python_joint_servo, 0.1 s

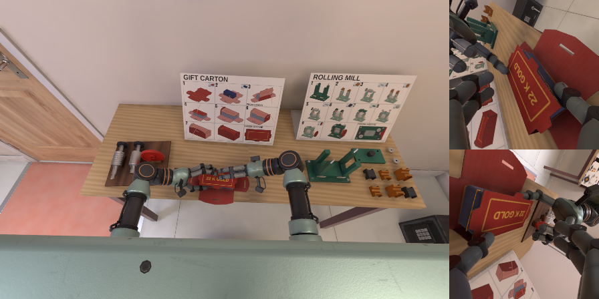R joints -3 -5 93 56 -87 -115, 411 -6 876, 6 87 -49, -40 47 78, 79, tips 0 -48 146, 12 48 147, -12 48 147. L joints -8 6 91 68 -78 -75, 395 70 844, 14 -86 -48, -36 41 -84, 80, tips 0 49 146, 12 -47 146, -12 -48 147. Torso joints 797. Base. Camera 120 1 1543, 51 1 -86, 2 -100 0
right.servo_j([-0.059, -0.085, 1.616, 0.970, -1.511, -2.000])
right.gripper.move(0.079)
right.move_thumb(0.000, -0.048, 0.146)
right.move_index(0.012, 0.048, 0.147)
right.move_middle(-0.012, 0.048, 0.147)
left.servo_j([-0.148, 0.101, 1.592, 1.182, -1.368, -1.309])
left.gripper.move(0.080)
left.move_thumb(0.000, 0.049, 0.146)
left.move_index(0.012, -0.047, 0.146)
left.move_middle(-0.012, -0.048, 0.147)
torso.move(0.797)
base.move(0.000, 0.000, 0.000)

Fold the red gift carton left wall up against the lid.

right.servo_j([-0.054, -0.084, 1.604, 0.973, -1.508, -2.006])
right.gripper.move(0.081)
right.move_thumb(0.000, -0.050, 0.146)
left.servo_j([-0.157, 0.133, 1.612, 1.187, -1.383, -1.323])
left.move_thumb(0.000, 0.048, 0.146)
left.move_index(0.012, -0.048, 0.146)
